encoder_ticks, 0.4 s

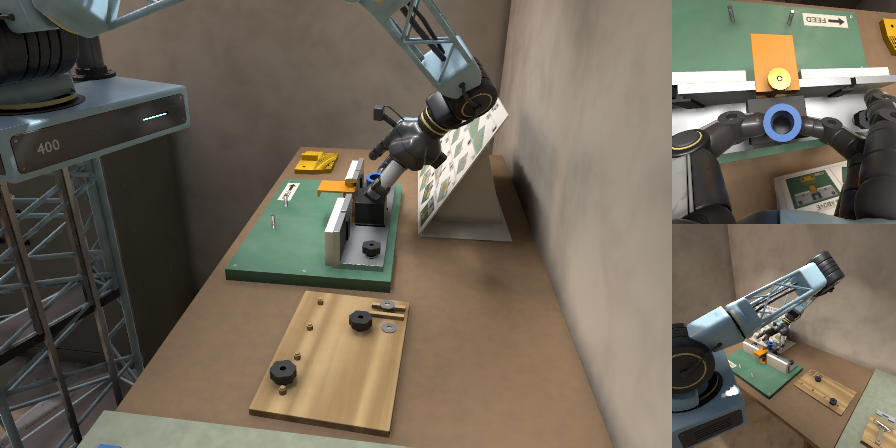R joints -3 68 50 91 -22 69 -49, 478 424 110, -63 0 -77, -21 96 18, 29, tips 0 -29 157, 30 99 175, 0 23 159, -30 99 175. Torso joints 581. Base. Camera 942 -490 518, -47 77 -44, 86 52 -1
2011,2821,2622,3084,1801,2838,1485,29,0,-29,157,30,99,175,0,23,159,-30,99,175,581,0,0,2048

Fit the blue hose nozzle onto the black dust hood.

1987,2814,2602,3074,1797,2852,1514,15,0,-20,154,30,99,175,0,9,152,-30,99,175,581,0,0,2048
